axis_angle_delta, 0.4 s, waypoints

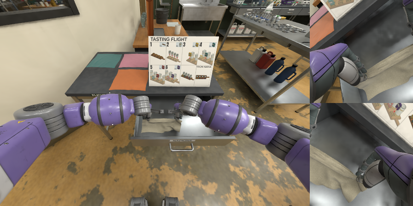R 486 -130 797, -15 0 -99, 99 1 -15, 0, tips 15 40 123, 22 50 125, 3 46 125, -13 47 122. L 486 39 798, -15 0 -99, -99 -1 15, 0, tips 15 -36 123, 21 -50 125, 4 -46 125, -12 -47 122. Base. Head 0 50. Camera 156 0 1330, 64 0 -77, 0 -100 0

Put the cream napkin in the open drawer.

right position: 2.3 0.0 -2.0; rotation: 0.01 1.00 0.00 2.7; thumb: 0.4 3.1 -1.7; index: -0.3 -2.0 -1.0; middle: 0.2 -1.0 -0.6; ring: 0.0 0.0 0.0
left position: 2.3 0.1 -2.0; rotation: -0.01 1.00 0.01 2.9; thumb: 0.1 -0.6 -0.1; index: 0.0 0.3 -0.2; middle: 0.0 0.2 -0.1; ring: 0.0 -0.1 0.0
base: 0.0 0.0 0.0
